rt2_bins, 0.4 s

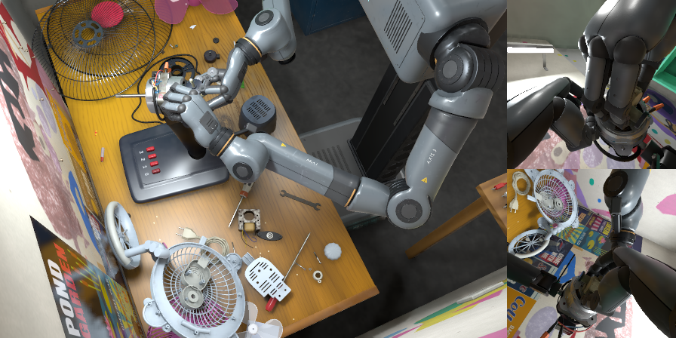R 578 8 407, 94 -20 -28, 21 98 -1, 29, tips 16 24 123, 26 70 125, 6 70 126, -14 43 57. L 645 27 439, 68 -65 -34, -8 39 -92, 0, tips 18 -36 106, 24 -48 106, 6 -44 69, -13 -41 62. Base. Camera 676 587 1384, -16 -35 -93, -94 33 4

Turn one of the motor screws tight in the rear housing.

0 128 128 128 128 128 128 217 128 128 128 128 128 128 128 128 128 128 128 128 128 126 128 188 105 115 253 128 125 127 128 130 127 128 128 127 128 127 127 128 128 128
